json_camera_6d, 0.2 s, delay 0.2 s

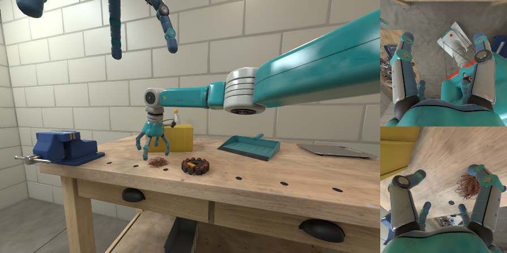R -157 96 519, -19 93 32, -9 30 -95, 95, tips 0 -50 123, 62 0 121, 0 58 122, -50 0 123. L -90 -122 159, 0 99 12, 85 -6 52, 126, tips 0 73 123, 73 0 123, 0 -73 123, -73 0 123. Camera 202, 0 -99 -12
{"right": {"position": [-0.157, 0.096, 0.519], "rotation": [0.978, 0.206, -0.028, -0.091, 0.304, -0.948], "gripper": 0.095, "thumb": [0.000, -0.050, 0.123], "index": [0.062, 0.000, 0.121], "middle": [0.000, 0.058, 0.122], "ring": [-0.050, 0.000, 0.123]}, "left": {"position": [-0.090, -0.122, 0.159], "rotation": [-0.519, -0.098, 0.849, 0.855, -0.060, 0.515], "gripper": 0.126, "thumb": [0.000, 0.073, 0.123], "index": [0.073, 0.000, 0.123], "middle": [0.000, -0.073, 0.123], "ring": [-0.073, 0.000, 0.123]}}

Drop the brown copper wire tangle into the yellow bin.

{"right": {"position": [-0.131, 0.088, 0.487], "rotation": [0.998, 0.053, -0.038, -0.046, 0.152, -0.987], "gripper": 0.089, "thumb": [0.000, -0.051, 0.123], "index": [0.052, 0.000, 0.123], "middle": [0.000, 0.051, 0.123], "ring": [-0.051, 0.000, 0.123]}, "left": {"position": [-0.090, -0.122, 0.159], "rotation": [-0.519, -0.099, 0.849, 0.855, -0.060, 0.515], "gripper": 0.126, "thumb": [0.000, 0.073, 0.123], "index": [0.073, 0.000, 0.123], "middle": [0.000, -0.073, 0.123], "ring": [-0.073, 0.000, 0.123]}}
